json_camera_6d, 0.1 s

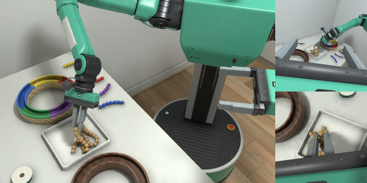R -209 115 913, -20 97 13, -95 -23 23, 13. L 210 -11 639, -97 -10 22, 23 -71 67, 110. Camera 835, -1 -71 -71
{"right": {"position": [-0.209, 0.115, 0.913], "rotation": [-0.254, 0.082, -0.964, -0.946, -0.227, 0.230], "gripper": 0.013}, "left": {"position": [0.210, -0.011, 0.639], "rotation": [-0.084, -0.699, -0.710, 0.225, -0.708, 0.670], "gripper": 0.110}}

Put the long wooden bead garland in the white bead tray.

{"right": {"position": [-0.232, 0.136, 0.943], "rotation": [-0.258, 0.091, -0.962, -0.946, -0.224, 0.233], "gripper": 0.000}, "left": {"position": [0.210, -0.011, 0.639], "rotation": [-0.083, -0.699, -0.710, 0.226, -0.707, 0.670], "gripper": 0.110}}
